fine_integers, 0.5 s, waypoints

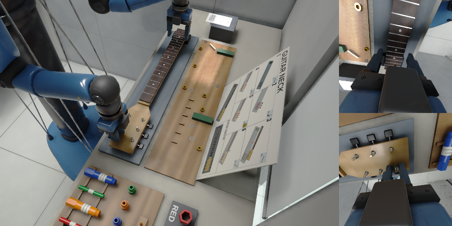R 361 -215 54, 0 0 -100, -1 -100 0, 23. L 392 320 81, 0 0 -100, -100 1 0, 68. Base. Camera 631 -537 742, -16 55 -82, 94 33 3
36096,-21507,5417,31412,-202,-14,2327,39242,32017,8072,-22109,22289,22,6790,0,0,0

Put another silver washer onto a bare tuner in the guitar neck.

40142,-19768,8009,31421,-202,15,2327,39243,32019,8072,-22112,22298,15,6790,-3,3,-2
